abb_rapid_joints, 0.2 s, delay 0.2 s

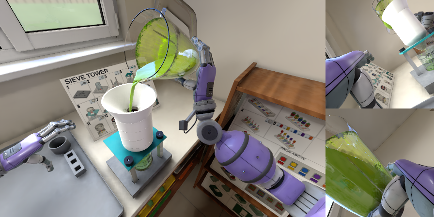R joints 40 40 -22 122 84 44 -36, 538 -209 370, 94 23 25, -15 -38 91, 96, tips 18 -7 124, 21 111 119, 2 99 127, -23 90 124. L joints 41 40 -1 91 115 -62 -72, 529 213 120, 35 -61 -71, -36 61 -71, 96, tips 16 36 106, 21 -130 107, 4 -131 108, -13 -131 105. Torso joints 396. Base. Head -18 39. Camera 180 -26 506, 74 -24 -63, -31 -95 0
T_ROB_R: MoveAbsJ [39.8,40.0,-22.0,121.8,83.6,44.0,-35.6], vmax, fine, tool0;
T_ROB_R: g_MoveTo 96.0;
T_ROB_R: Set_thumb [18.0,-6.6,123.8];
T_ROB_R: Set_index [20.9,110.9,118.5];
T_ROB_R: Set_middle [2.0,99.1,127.1];
T_ROB_R: Set_ring [-23.0,90.2,124.4];
T_ROB_L: MoveAbsJ [40.7,40.2,-1.5,90.6,114.8,-61.5,-72.2], vmax, fine, tool0;
T_ROB_L: g_MoveTo 96.0;
T_ROB_L: Set_thumb [15.6,36.2,106.1];
T_ROB_L: Set_index [20.8,-129.9,106.8];
T_ROB_L: Set_middle [4.1,-130.7,107.9];
T_ROB_L: Set_ring [-12.6,-131.0,104.8];
Set_torso [396.2];
Set_base [0.0,0.0,0.0];
Set_head [-17.9,39.3];

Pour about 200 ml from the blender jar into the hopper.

T_ROB_R: MoveAbsJ [39.9,39.7,-21.6,122.4,84.8,43.6,-36.6], vmax, fine, tool0;
T_ROB_R: g_MoveTo 81.1;
T_ROB_R: Set_thumb [14.8,16.6,123.8];
T_ROB_R: Set_index [20.9,111.1,118.5];
T_ROB_R: Set_middle [4.3,78.2,126.0];
T_ROB_R: Set_ring [-19.9,75.4,124.4];
T_ROB_L: MoveAbsJ [40.5,40.2,-1.4,90.7,114.8,-61.5,-72.2], vmax, fine, tool0;
T_ROB_L: Set_thumb [15.8,36.6,105.7];
T_ROB_L: Set_index [21.0,-130.6,106.7];
T_ROB_L: Set_middle [4.2,-130.3,107.6];
T_ROB_L: Set_ring [-12.6,-131.0,104.7];
